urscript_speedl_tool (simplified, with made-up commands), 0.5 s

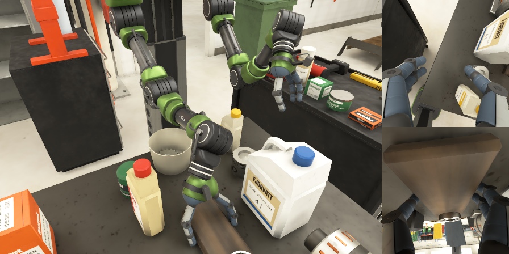R 48 602 359, 26 87 -42, 88 -4 47, 104, tips 0 -58 146, 12 66 147, -12 60 147. L 302 420 677, 27 90 -34, -70 -6 -71, 74, tips 0 46 145, 12 -44 147, -12 -45 146. Camera 1601, -1 61 80, 100 1 0

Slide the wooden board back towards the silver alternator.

right: speedl(in_tool([0.027, 0.000, -0.014, 0.00, 0.00, 0.00]), a=5)
right: rq_move(32)
right: set_thumb([0.000, -0.007, 0.000])
right: set_index([0.000, -0.003, -0.001])
right: set_middle([0.000, 0.005, 0.001])
left: speedl(in_tool([0.000, 0.000, 0.000, 0.00, 0.00, 0.00]), a=5)
left: rq_move(106)
left: set_thumb([0.000, 0.000, 0.000])
left: set_index([0.000, 0.000, 0.000])
left: set_middle([0.000, 0.000, 0.000])
